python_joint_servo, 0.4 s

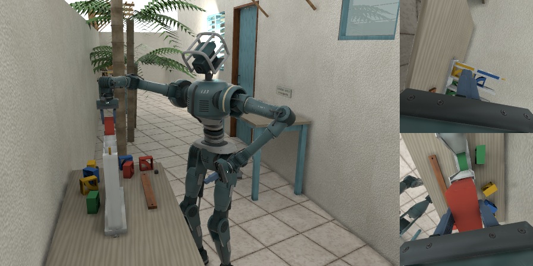R joints 108 30 -100 66 -76 96 -26, 570 -219 451, -1 -1 -100, 87 -50 -1, 48. L joints 26 88 -82 120 -70 -37 49, 402 346 230, 91 -24 -34, 32 -10 94, 0. Torso joints 491. Base. Camera 1431 1316 865, -68 -68 -27, -70 71 0
right.servo_j([1.878, 0.531, -1.748, 1.143, -1.324, 1.680, -0.452])
right.gripper.move(0.048)
left.servo_j([0.449, 1.538, -1.434, 2.096, -1.221, -0.653, 0.862])
left.gripper.move(0.000)
torso.move(0.491)
base.move(0.000, 0.000, 0.000)

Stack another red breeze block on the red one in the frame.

right.servo_j([1.807, 0.557, -1.764, 1.203, -1.361, 1.598, -0.425])
right.gripper.move(0.038)
left.servo_j([0.448, 1.539, -1.435, 2.096, -1.223, -0.655, 0.864])
